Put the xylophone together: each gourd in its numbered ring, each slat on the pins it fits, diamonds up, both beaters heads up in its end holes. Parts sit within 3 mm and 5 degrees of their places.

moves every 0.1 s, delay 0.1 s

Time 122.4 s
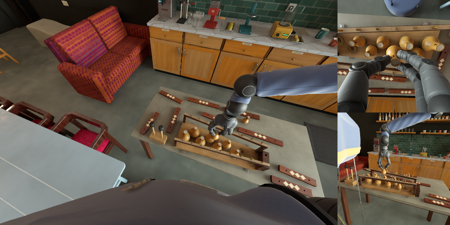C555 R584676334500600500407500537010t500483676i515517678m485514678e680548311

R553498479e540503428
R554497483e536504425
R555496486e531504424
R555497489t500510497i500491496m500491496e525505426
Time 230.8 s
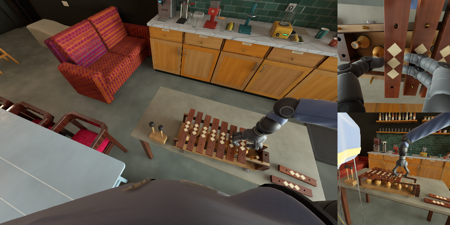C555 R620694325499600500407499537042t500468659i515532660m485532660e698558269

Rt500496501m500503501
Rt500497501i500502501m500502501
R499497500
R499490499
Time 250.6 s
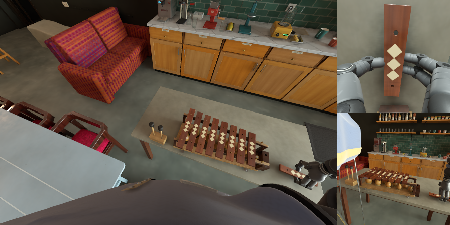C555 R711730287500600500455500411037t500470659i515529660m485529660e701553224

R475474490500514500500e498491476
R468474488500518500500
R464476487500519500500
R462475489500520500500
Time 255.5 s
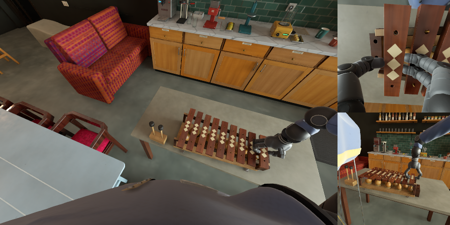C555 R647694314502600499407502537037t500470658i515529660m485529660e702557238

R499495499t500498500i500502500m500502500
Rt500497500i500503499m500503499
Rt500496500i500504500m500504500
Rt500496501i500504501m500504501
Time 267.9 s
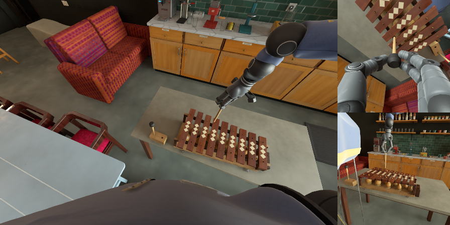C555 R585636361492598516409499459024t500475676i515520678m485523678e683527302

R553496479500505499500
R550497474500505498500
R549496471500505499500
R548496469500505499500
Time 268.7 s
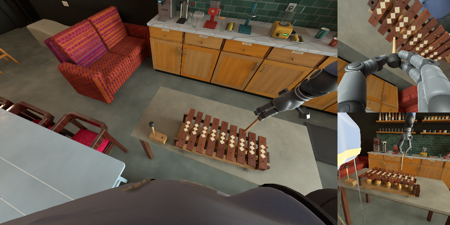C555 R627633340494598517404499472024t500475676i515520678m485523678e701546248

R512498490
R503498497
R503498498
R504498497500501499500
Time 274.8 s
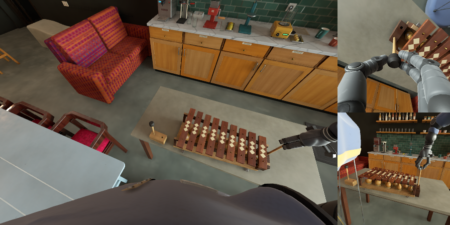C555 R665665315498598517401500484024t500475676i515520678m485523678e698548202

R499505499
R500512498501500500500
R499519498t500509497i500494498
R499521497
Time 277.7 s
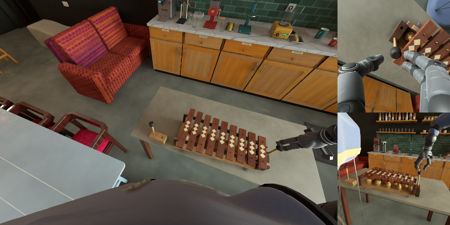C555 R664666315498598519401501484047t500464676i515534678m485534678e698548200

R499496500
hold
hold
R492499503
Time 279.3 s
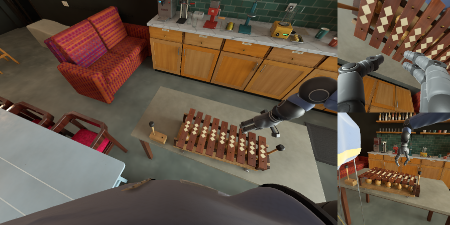C555 R616665340499598519400501492048t500464676i515534678m485534678e699557265

R446498521500502500500
R446499519500502500500e478500567
R445499517500502500500e473493568
R444498515500502500500e468495567
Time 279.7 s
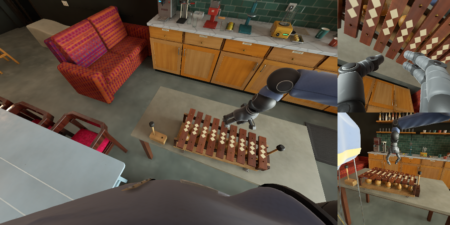C555 R595665349500598519400501495048t500464676i515534678m485534678e688557295

R444498513500502500500e467500562
R445498511500502501500e463503556
R444497509500502501500e460499555
R443499507500502500500e454489558
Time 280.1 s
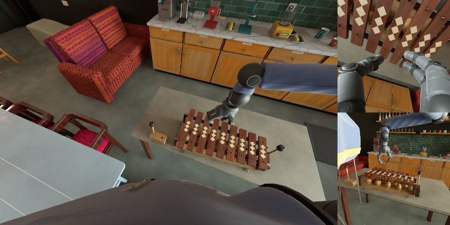C555 R575665354501598519400501498048t500464676i515534678m485534678e677557316

R444498506500502500500e450486555
R444498504500502500500e450492549
R444499501500502501500e450500542
R444496500500502501500e449500539
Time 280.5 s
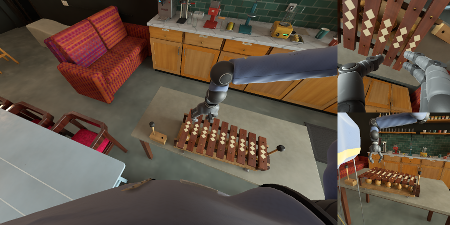C555 R553665356502598518400501501048t500464676i515534678m485534678e655553340

R446500497500502500500
R446498497500502500500
R444499497500502501500e439480533
R444499496500502501500e435464530
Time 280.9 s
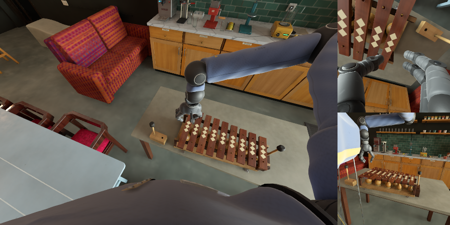C555 R528665356502598518400501505048t500464676i515534678m485534678e623551361

R446497496500502500500e436468525
R447498495500502500500e443486519
R447497496e438478515
R447500496500502501500e438479512
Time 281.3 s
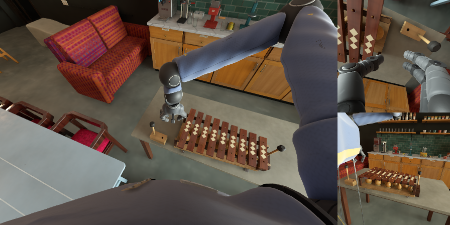C555 R509664355502598519400501507048t500464676i515534678m485534678e602541369

R445497497500502501500e434471508
R448501496e442482505
R457506497500501501500e457497503
R471511497
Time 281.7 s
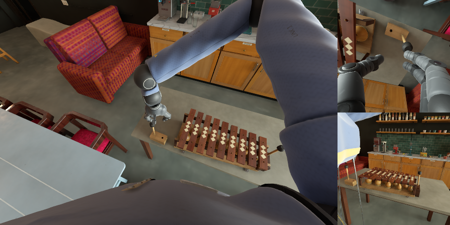C555 R485665354503598519400501510048t500464676i515534678m485535678e570531373

R486514499500501501500
R495512499
R498506499
hold
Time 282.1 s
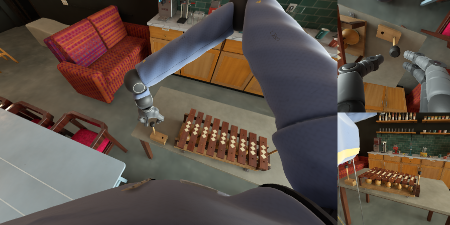C555 R480670354503598519401500511048t500464676i515534678m485535678e566535374

hold
hold
hold
R500500499
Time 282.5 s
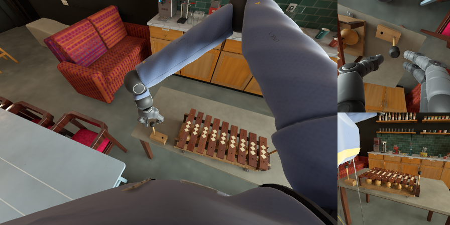C555 R480670354502598519401500511048t500464676i515534678m485535678e566536374

hold
hold
hold
R499504499
R499510500
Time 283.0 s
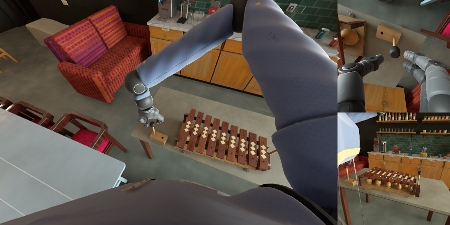C555 R480671354502598519401500511048t500464676i515534678m485535678e566536374

R499517500
R499520499
R499518499
R499513499
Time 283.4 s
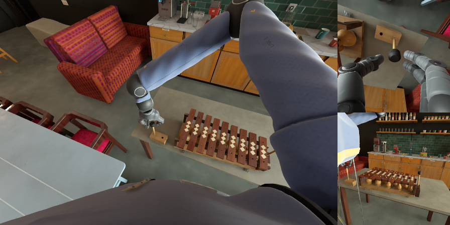C555 R480677354502598519401500511048t500464676i515534678m485535678e565541374

R499506499
hold
hold
hold
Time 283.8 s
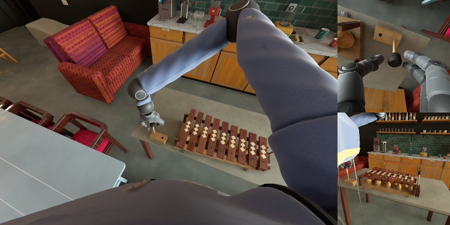C555 R480681354502598519401500511048t500464676i515534678m485535678e565545375

Rt500503500i500496500m500496500
R499500499t500504500i500495500
Rm500496500
Rt500504500i500495500m500496500
Rt500504500i500495500m500496500
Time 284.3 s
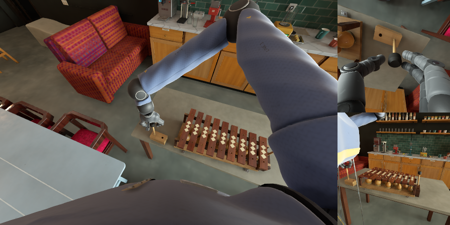C555 R480681354502598519401500511040t500468676i515529678m485531678e565545375

Rm500496500
Rt500504500i500495500m500496500
Ri500495500m500496500
Rt500504500m500496500
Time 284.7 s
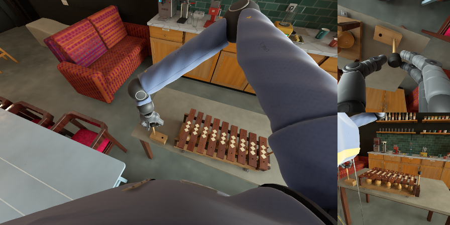C555 R480681354502598519401500511030t500473676i515524678m485526678e565545375

Ri500495500m500496500
Rt500499500i500501500m500499500
Rt500502499i500498499m500498499
Rt500506498i500496498m500496498
Rt500509497i500494498m500495498
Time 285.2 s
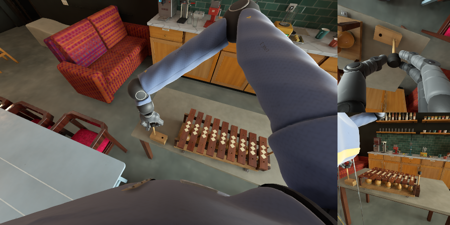C555 R480681354502598519401500511027t500474676i515521678m485523678e565545375

Rt500508498
Rm500495499
hold
R499498499i500494499m500494499
R499491499e500491499
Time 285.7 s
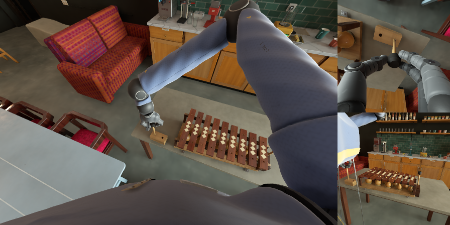C555 R480681354502598519401500511025t500475676i515521677m485523678e565545375

R499480499
R499466499
R500458500
R505462505
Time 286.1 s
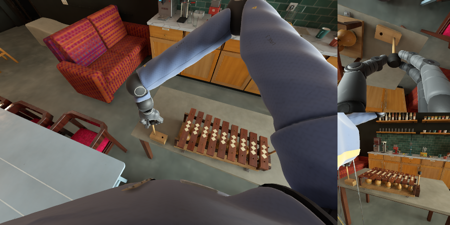C555 R480670354502598519401500511024t500475676i515520678m485523678e567534374

R512471513e520477496
R522484524
R531493534
R538500539
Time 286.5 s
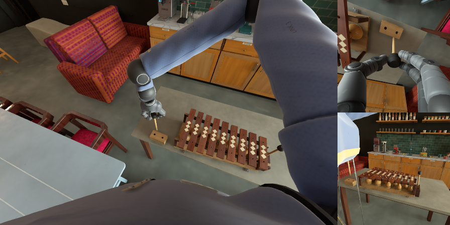C555 R485661360502598519401500511024t500475676i515520678m485523678e575528373

R539499541e549499492
R539499541e547496490
R539498541
R539498541
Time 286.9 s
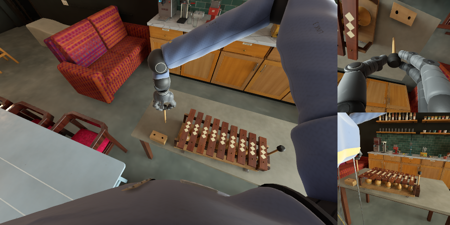C555 R503662379502598518401500511024t500475676i515520678m485523678e599527368

R540498540
R543499538e538501487
R546498534e538498485
R549497528e540499483
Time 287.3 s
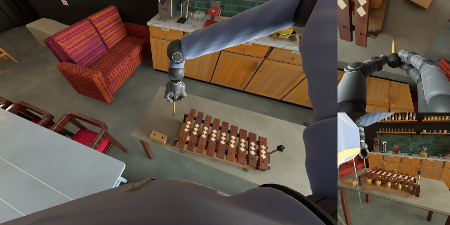C555 R521662395502598518401500511024t500475676i515520678m485523678e615527362

R552498522e544501480
R555497515e544502478
R556497508501500499500e546501475
R556498499e547501472
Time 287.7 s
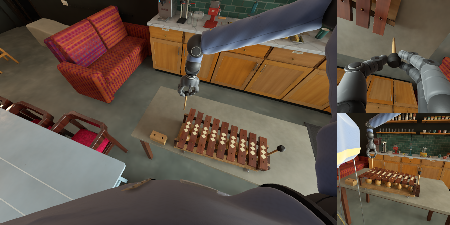C555 R543661404502598518401500511024t500475676i515520678m485523678e633526353

R556498493e547500469
R555497486e547500466
R553496480e547501463
R552497476e547502460
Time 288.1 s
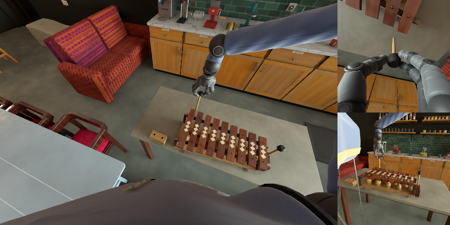C555 R563661402502598519401500511024t500475676i515520678m485523678e648526343

R552497474e546502457
R551497473e544503455
R550497474e541505454
R551497473e540507451
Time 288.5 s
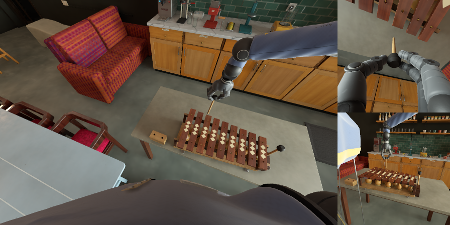C555 R588660390502598519401500511024t500475676i515520678m485523678e670527321

R551497473e538506448
R551498472e537509445
R551497473e534511444
R551497472e531513443
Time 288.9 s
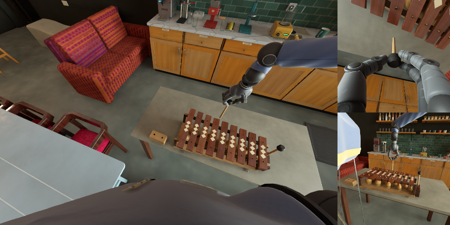C555 R607659381502598519401500511024t500475676i515520678m485523678e682529304

R551497473e529515440
R551497473e525516440
R551497474e523520438
R551498473e520530437
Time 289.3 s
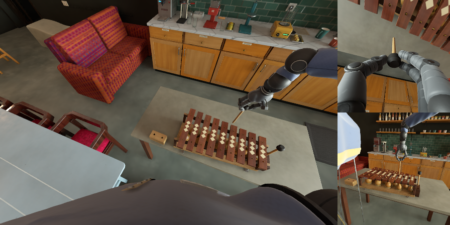C555 R631659369502598519401499511024t500475676i515520678m485523678e696537273

R551497472e517534436
R552497472
R551496472
R550497473
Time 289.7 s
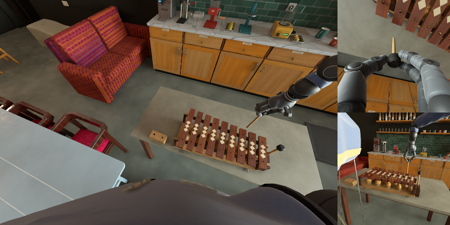C555 R652658358501598519401499511024t500475676i515520678m485523678e701549247

R551497473
R551497473
R551497472
R548497469
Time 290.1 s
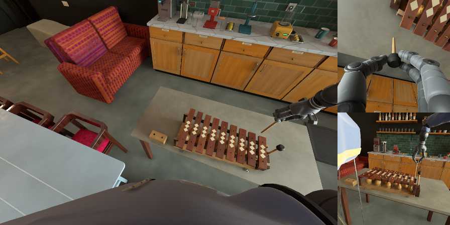C555 R671658349501598519401499511024t500475676i515520678m485523678e702555231

R544497464e494520454
R533497456e491524449
R520497449e488524446
R502498444e485523444
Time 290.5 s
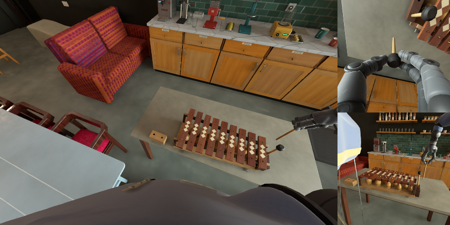C555 R690657335501598519401499511024t500475676i515520678m485523678e699563211

R487498444e483521448
R476498446e481519449
R471499449e480516453
R464499458e483510462
